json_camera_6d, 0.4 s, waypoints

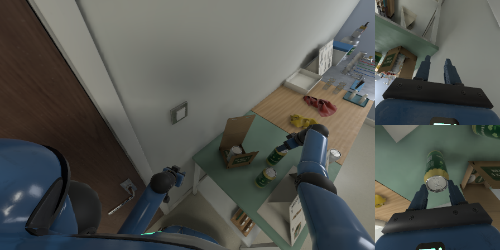R 554 131 859, -10 44 89, -92 30 -26, 51. L -41 243 753, 25 14 96, -90 -33 28, 36. Base. Camera 918, 0 -65 -76
{"right": {"position": [0.554, 0.131, 0.859], "rotation": [0.377, 0.847, -0.375, -0.920, 0.297, -0.255], "gripper": 0.051}, "left": {"position": [-0.041, 0.243, 0.753], "rotation": [-0.354, 0.934, -0.045, -0.902, -0.328, 0.281], "gripper": 0.036}, "base": [0.000, 0.000, 0.000]}

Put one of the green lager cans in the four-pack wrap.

{"right": {"position": [0.544, 0.097, 0.835], "rotation": [0.261, 0.876, -0.405, -0.962, 0.203, -0.181], "gripper": 0.041}, "left": {"position": [-0.041, 0.243, 0.754], "rotation": [-0.357, 0.933, -0.044, -0.901, -0.331, 0.281], "gripper": 0.036}, "base": [0.000, 0.000, -0.001]}
